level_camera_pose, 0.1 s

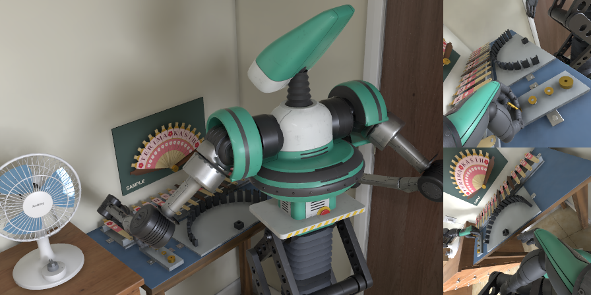R 190 907 1451, -80 23 -56, -38 53 76, 96, tips 15 -12 123, 21 106 124, 4 106 125, -13 107 122, -28 104 102. L -305 1009 1400, 11 99 -12, -73 0 -69, 0, tips 17 -35 106, 20 -51 108, 6 -43 70, -10 -40 62, -21 -39 57. Base. Camera 1015, -2 42 91, 100 6 0
R548727613420523444462553576096t500500500i500500500m500500500r500500500l500500500 L424752600511599488427500431000t500500500i500500500m500500500r500500500l500500500 B500500500

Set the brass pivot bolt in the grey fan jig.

L424751600t500499500i500502499l500500499
